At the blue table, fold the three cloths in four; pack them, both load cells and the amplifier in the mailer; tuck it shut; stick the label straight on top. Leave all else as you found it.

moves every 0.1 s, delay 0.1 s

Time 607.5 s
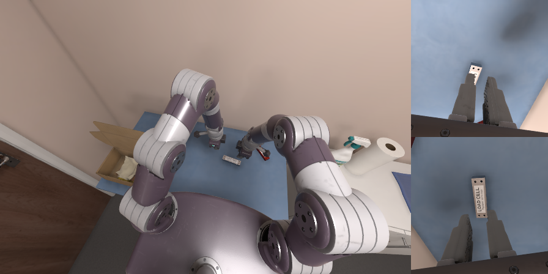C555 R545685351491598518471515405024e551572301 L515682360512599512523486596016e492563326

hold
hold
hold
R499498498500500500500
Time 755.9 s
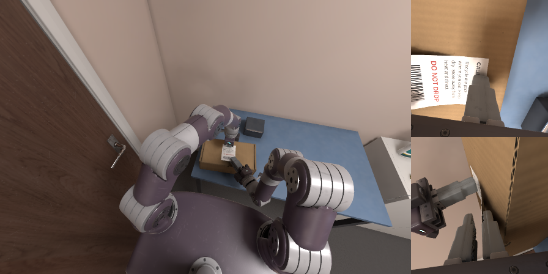C555 R535691347458518589498598479013e562613303 L533696369506600504524495597000e500591326

R504497490
R504497490e508500502 Le500503501
R503496490e508500503 Le500503500
R504496490
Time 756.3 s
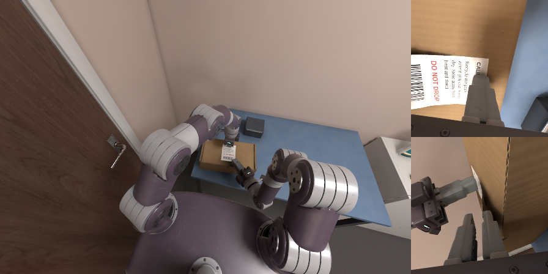C555 R537690344458518589498598479013e564612302 L533696370506600504524494597000e500591327

R504497490
R504496490
R504496490500500501500
R505495490500501501511
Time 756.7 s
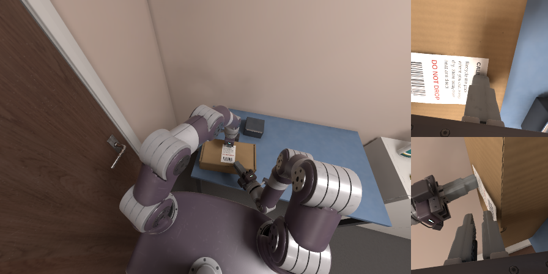C555 R538689340458518589498598479013e568612301 L533697370506600504524494597000e500592326

R510488490498503501500
R516479490496504500514
R522476490494505500500
R524479492494505501507
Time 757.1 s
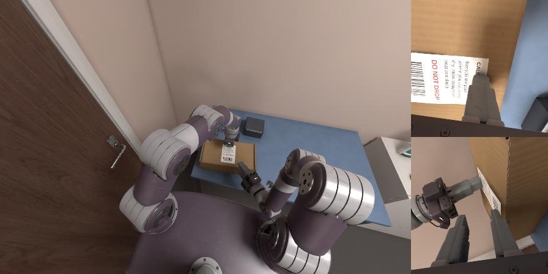C555 R543684335461520590496597476032e573607298 L533697370506600504524495597000e500592326

R528483494494505501500
R531486496494505501506
R532487497494505501500
R532488498494505500507
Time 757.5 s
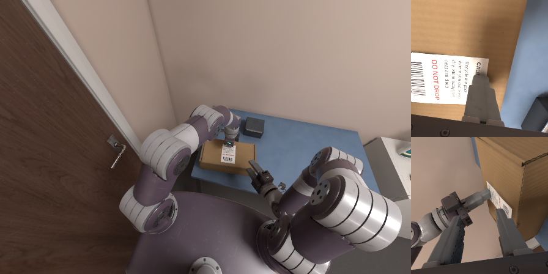C555 R555677332467528590493594468045e583594291 L533697370506600504524495597000e500592327

R533489498494505500500
R533490499494505500506
R534493502494505500500
R534496505494504499506
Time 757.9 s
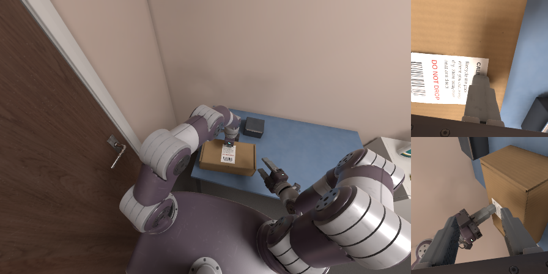C555 R569673332474536589490591460058e590584284 L533697370506600504524495597000e500592327

R534498507494504499500
R534498507494504499506
R534498506493504499500
R531497505494504499500
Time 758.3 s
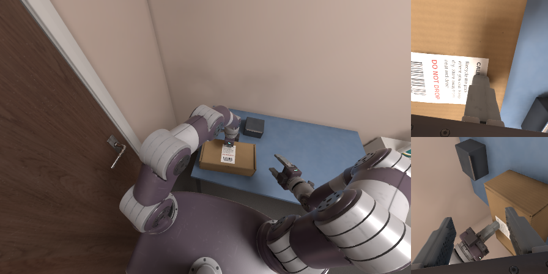C555 R584672334479544587488588453070e593578281 L533697370506600504524495597000e500592326

R520498503
R507499501
hold
hold
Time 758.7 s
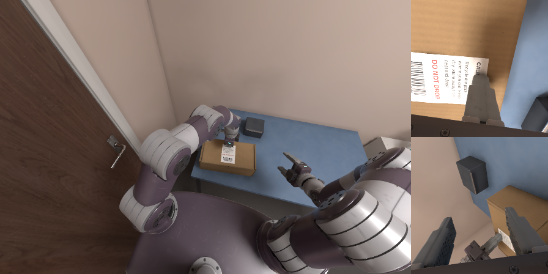C555 R593671336482549585487585449070e595575280 L533697370506600504524495597000e499592326

hold
hold
R498499499499500500500
R498499500
R498499500
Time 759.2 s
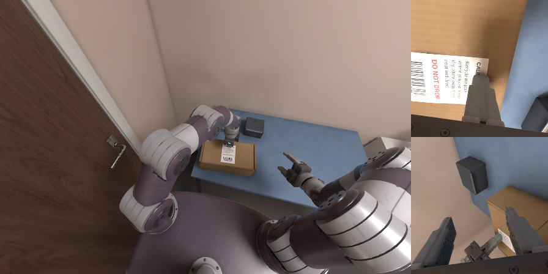C555 R593671336482549585487585448070e595575280 L533697370506600504524495597000e500592326

hold
hold
L499498498499500501500
L499494495499500502500
L498493490
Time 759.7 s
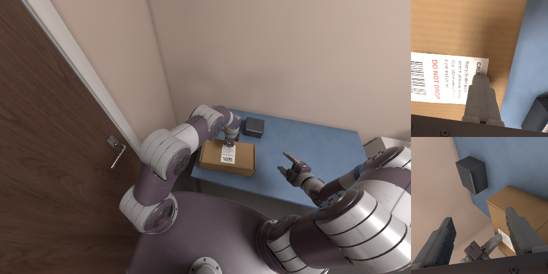C555 R592671336482549585487585448070e594575280 L533696369505600503524495597000e500592326

L497496486
L497501490
L498504496
L499505500
